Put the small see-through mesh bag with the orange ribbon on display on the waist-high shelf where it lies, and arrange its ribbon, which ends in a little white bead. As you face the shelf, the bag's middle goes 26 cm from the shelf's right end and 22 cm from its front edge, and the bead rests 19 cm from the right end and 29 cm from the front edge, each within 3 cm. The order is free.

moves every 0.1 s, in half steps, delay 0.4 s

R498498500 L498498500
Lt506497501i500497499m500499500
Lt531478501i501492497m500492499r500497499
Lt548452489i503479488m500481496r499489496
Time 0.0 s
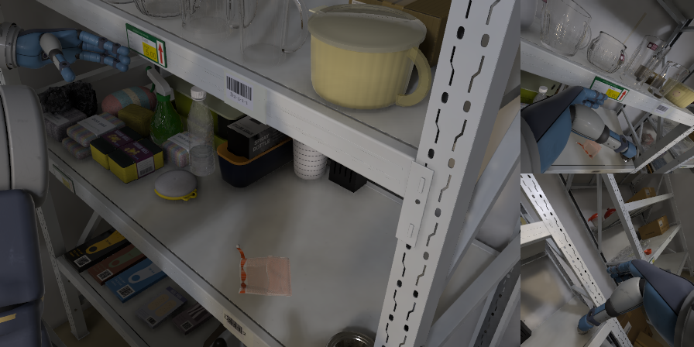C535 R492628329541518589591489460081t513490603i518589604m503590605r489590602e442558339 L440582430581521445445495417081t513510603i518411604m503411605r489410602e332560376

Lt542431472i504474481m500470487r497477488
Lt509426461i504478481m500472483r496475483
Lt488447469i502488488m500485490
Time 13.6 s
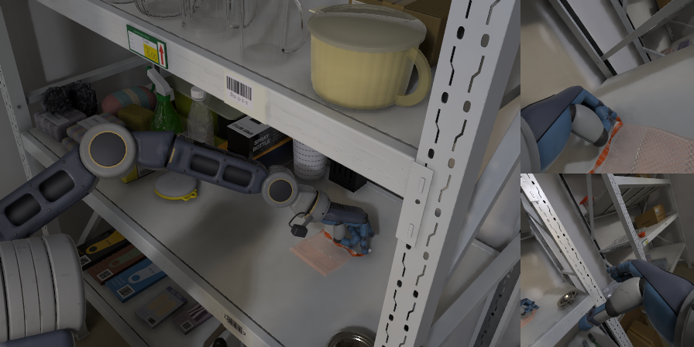C535 R492668329541518589591489460081t513490603i518589604m503590605r489590602e442597339 L550691451540588476408538488000t518463567i514459605m505464563r492466556e428641461

L498488500
L494470499i499497500
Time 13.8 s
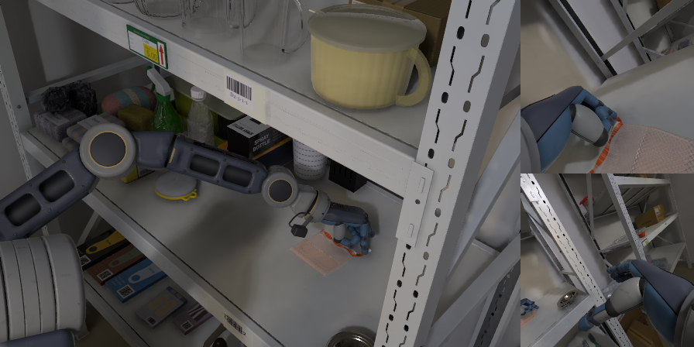C535 R492668329541518589591489460081t513490603i518589604m503590605r489590602e442597339 L550691451540588476408538488000t518463567i514459605m505464563r492466556e428641461

L488452497i500499500
L474438494i500501500
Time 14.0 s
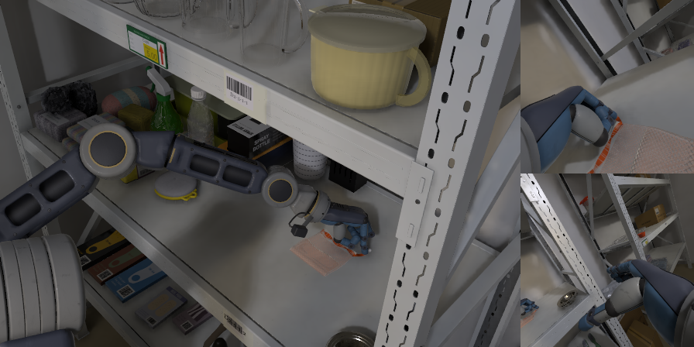C535 R492668329541518589591489460081t513490603i518589604m503590605r489590602e442597339 L550691451540588476408538488000t518463567i514459605m505464563r492466556e428641461

L461432491i500499500
L447432489i500499500
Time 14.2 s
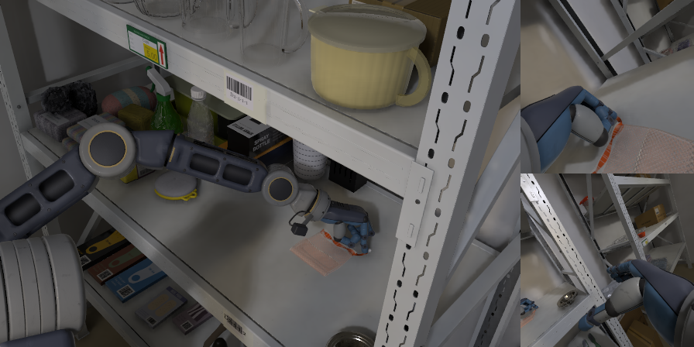C535 R492668329541518589591489460081t513490603i518589604m503590605r489590602e442598339 L549688451540588475408538489000t518463567i514458605m505464563r492466556e428640460

L437440486
L429448486502502502500
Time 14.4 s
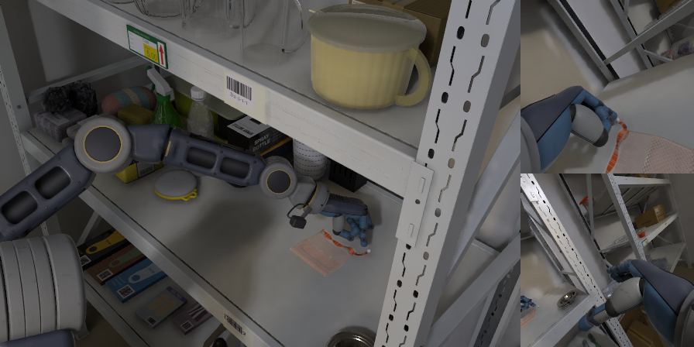C535 R492668329541518589591489460081t513490603i518589604m503590605r489590602e442597339 L547682451540588476408538489000t518463567i515460604m505464563r492466556e425635460

L425454485
L423460483502500502500
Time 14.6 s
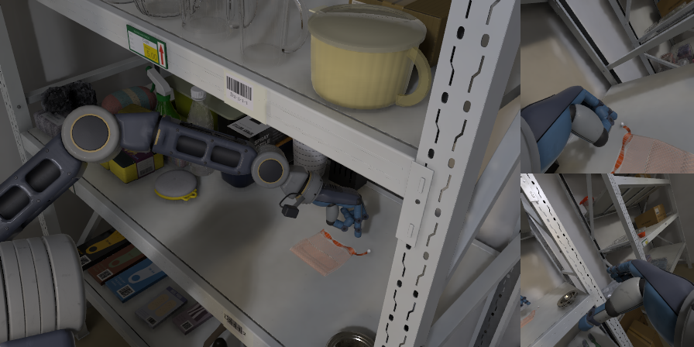C535 R492668329541518589591489460081t513490603i518589604m503590605r489590602e442597339 L542675450540588476408538489000t518463567i514460604m505464563r492466556e420627460

L423464483
L433472486500500502500
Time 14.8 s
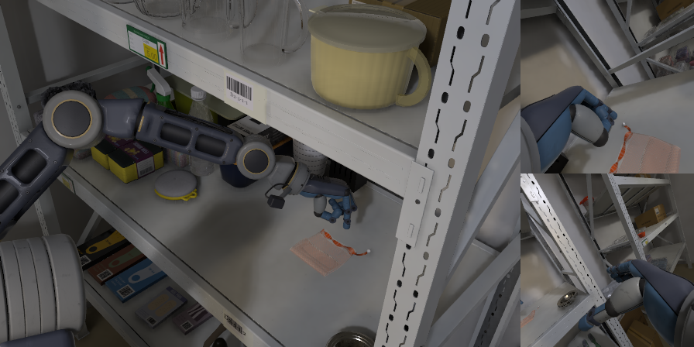C535 R492668329541518589591489460081t513490603i518589604m503590605r489590602e442597339 L535669448539589476408538489000t518463567i515459604m505464563r492466556e413620459

L449480490
L470488493500502502500
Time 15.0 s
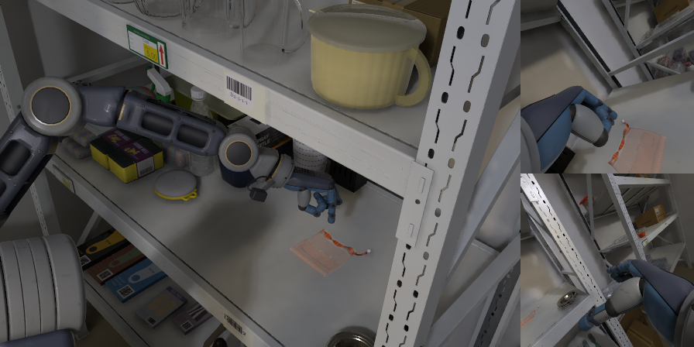C535 R492668329541518589591489460081t513490603i518589604m503590605r489590602e442597339 L526665447539589477408537489000t518463567i515459604m505464563r492466556e406614459

L488494497
hold
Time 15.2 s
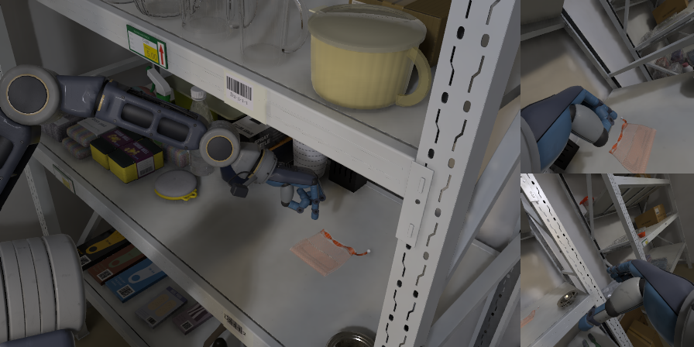C535 R492668329541518589591489460081t513490603i518589604m503590605r489590602e442597339 L519662445539589477408537489000t518463567i515459604m505464563r492466556e399609457

hold
hold
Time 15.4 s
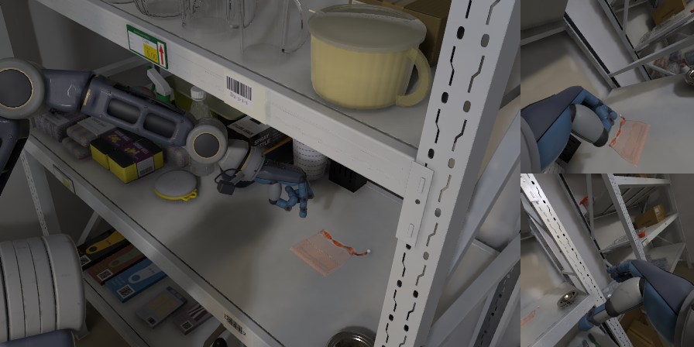C535 R492668329541518589591489460081t513490603i518589604m503590605r489590602e442597339 L516661445538590477408537489000t518463567i515459604m505464563r492466556e396607457

hold
Lt500500505i499494502m500500502
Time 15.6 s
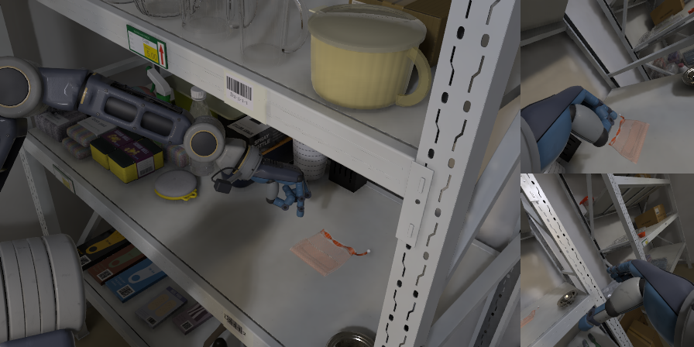C535 R492668329541518589591489460081t513490603i518589604m503590605r489590602e442597339 L515661445538590477407536490000t518463567i515459604m505464563r492466556e396607457

Lt498505521i499479504m500499515r500501509
Lt496523535i500464502m499483533r499492532
Lt495543530i503464499m498454538r498468544
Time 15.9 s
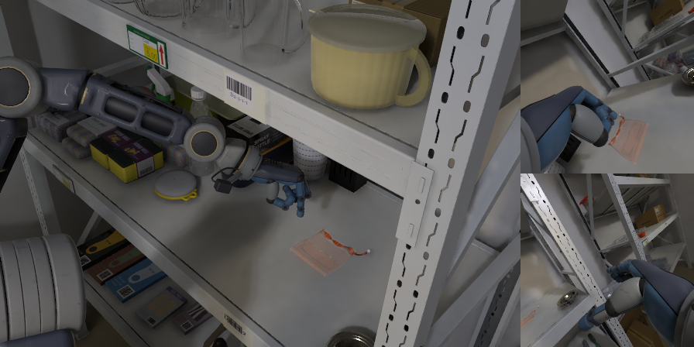C535 R492668329541518589591489460081t513490603i518589604m503590605r489590602e442597339 L515661445538590477407536490000t518463567i515459604m505464563r492466556e396607457

Lt497540515i504477497m499455525r498446534
Lt499526501i503485496m500469508r499452514
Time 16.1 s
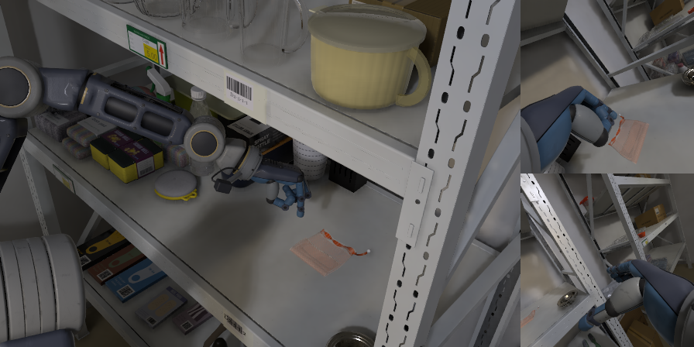C535 R492668329541518589591489460081t513490603i518589604m503590605r489590602e442597339 L515661444538590477407536490000t518463571i514455606m505464565r492466556e396607457

Lt500511498m500484500r500477501
Lt500505499i501493498m500491500r500490499
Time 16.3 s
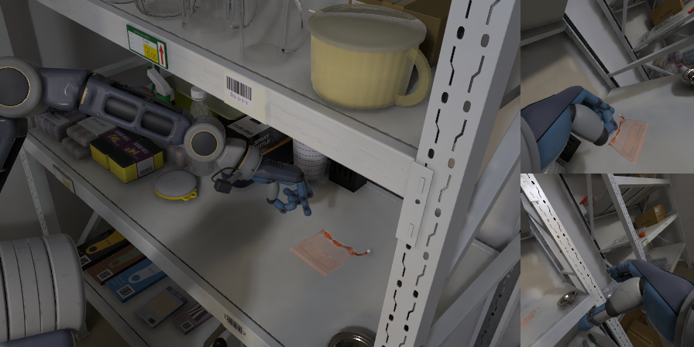C535 R492668329541518589591489460081t513490603i518589604m503590605r489590602e442597339 L515661445538590477407536490018t515474597i514432608m504456589r491465578e396607457

hold
hold
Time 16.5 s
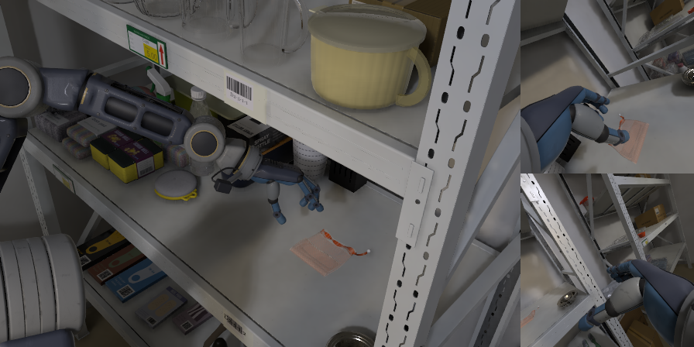C535 R492668329541518589591489460081t513490603i518589604m503590605r489590602e442597339 L515661445538590477407536490070t513503605i516419607m503422606r489427603e396607457

hold
hold
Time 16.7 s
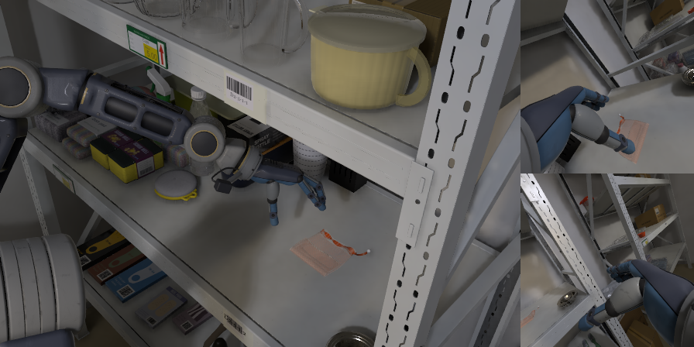C535 R492668329541518589591489460081t513490603i518589604m503590605r489590602e442597339 L515661445538590477407536490081t513509604i517415606m503414605r490414603e396607457

hold
hold
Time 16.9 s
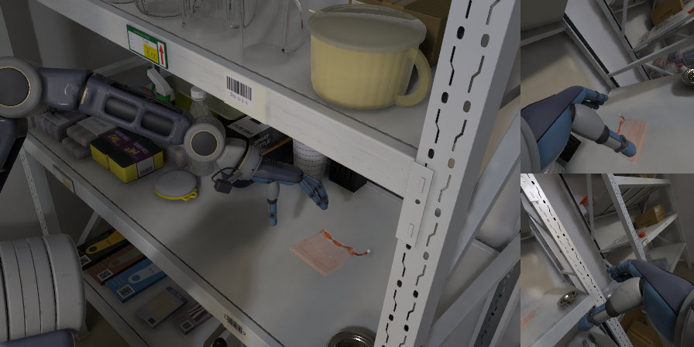C535 R492668329541518589591489460081t513490603i518589604m503590605r489590602e442597339 L515661445538590477407536490081t513510603i518412605m503411606r489410603e396607457

hold
hold
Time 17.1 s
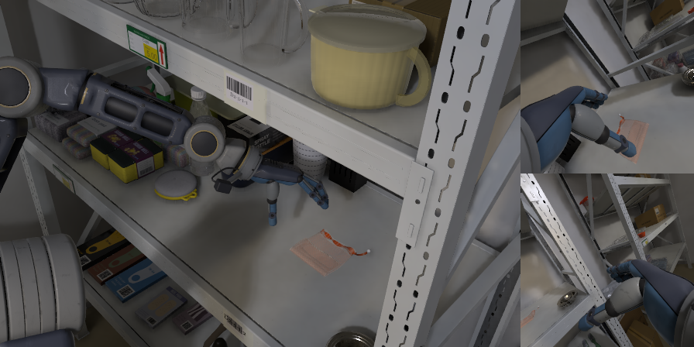C535 R492668329541518589591489460081t513490603i518589604m503590605r489590602e442597339 L515661445538590477407536490081t513510603i518411604m503411606r489410603e396607457

hold
hold
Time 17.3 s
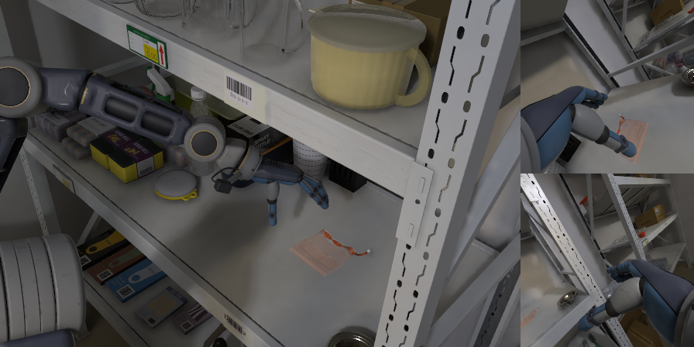C535 R492668329541518589591489460081t513490603i518589604m503590605r489590602e442597339 L515661445538590477407536490081t513510603i518411604m503411606r489410603e396607457

hold
hold
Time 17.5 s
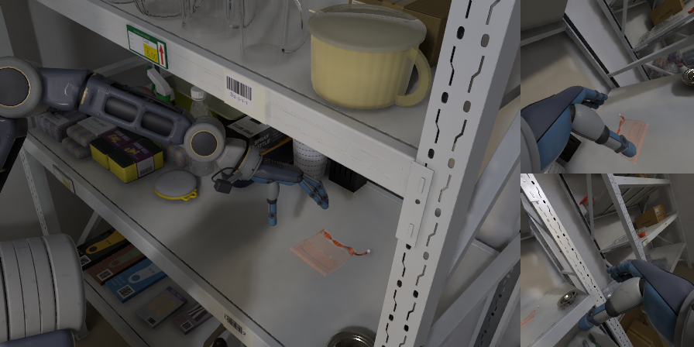C535 R492668329541518589591489460081t513490603i518589604m503590605r489590602e442597339 L515661445538590477407536490081t513510603i518411604m503411606r489410603e396607457

hold
hold
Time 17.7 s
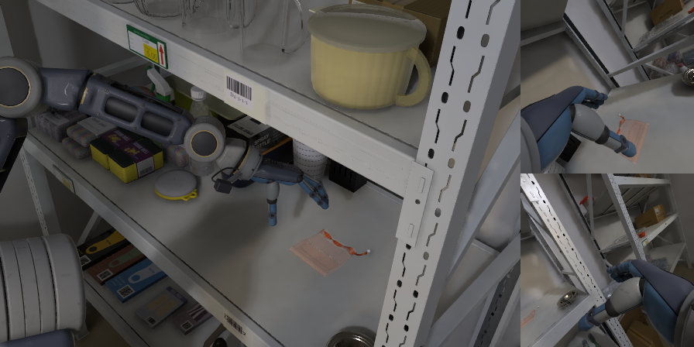C535 R492668329541518589591489460081t513490603i518589604m503590605r489590602e442597339 L515661445538590477407536490081t513510603i518411604m503411606r489410603e396607457

done
